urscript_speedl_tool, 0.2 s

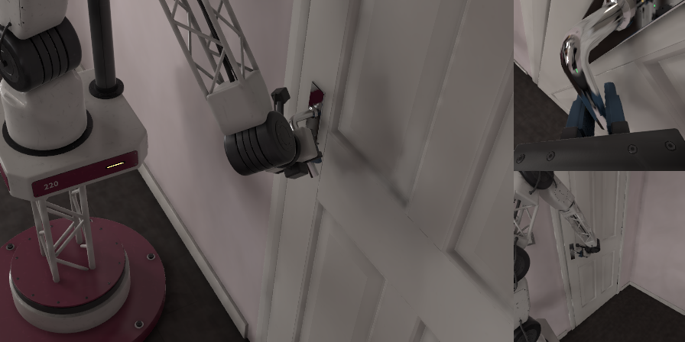R 161 985 1066, 53 63 56, 80 -59 -9, 16. Camera 1956, 4 69 72, 100 -6 0

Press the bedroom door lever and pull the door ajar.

speedl(in_tool([-0.034, -0.079, -0.108, 0.12, 0.11, -0.11]), a=5)
rq_move(254)
